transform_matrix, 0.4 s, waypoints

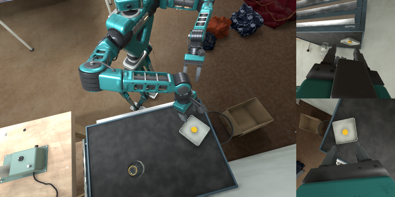R 540 -304 155, 36 -5 -93, -15 -99 0, 56. L 467 -106 123, 29 -68 -67, 92 39 0, 56. Camera 517 -549 781, -26 32 -91, 85 52 -6
right matrix: 0.921 -0.150 0.359 0.540 -0.140 -0.989 -0.054 -0.304 0.364 0.000 -0.932 0.155; gripper: 0.056
left matrix: -0.258 0.921 0.294 0.467 0.615 0.391 -0.685 -0.106 -0.745 0.004 -0.667 0.123; gripper: 0.056

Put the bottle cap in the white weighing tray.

done
